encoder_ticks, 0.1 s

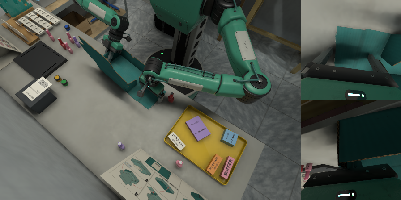R joints 77 39 -89 129 -142 92 -89, 536 -119 28, 63 -1 -78, 3 100 1, 16. L joints 82 49 -85 113 86 -88 63, 527 204 17, 0 -5 -100, -2 -100 5, 110. Torso joints 461. Base. Camera 832 481 752, -33 -31 -89, -67 74 -1
2921,2494,1040,3521,437,3091,1037,16,2979,2604,1076,3335,3023,1048,2761,110,461,0,0,2048

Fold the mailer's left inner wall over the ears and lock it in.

2912,2494,1026,3516,404,3083,1041,16,2974,2587,1074,3330,3016,1051,2772,110,460,0,0,2048
